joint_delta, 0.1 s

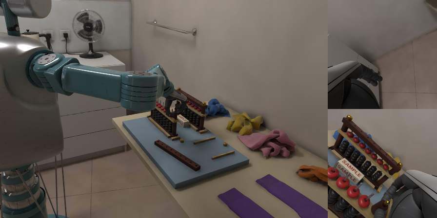R joints 123 85 -122 122 51 -64 72, 478 -426 929, 4 2 -100, 91 -41 3, 4, tips 18 33 106, 18 60 108, 6 44 63. L joints -24 45 21 144 39 -80 26, 318 345 825, -14 -1 -99, -99 0 14, 96, tips 15 12 123, 21 -106 124, 4 -106 125. Torso joints 258. Base. Camera -330 -959 1385, 74 54 -40, 61 -79 4

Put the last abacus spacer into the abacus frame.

R491499496499489509509496t500504497i501494497m500500500 B500500500
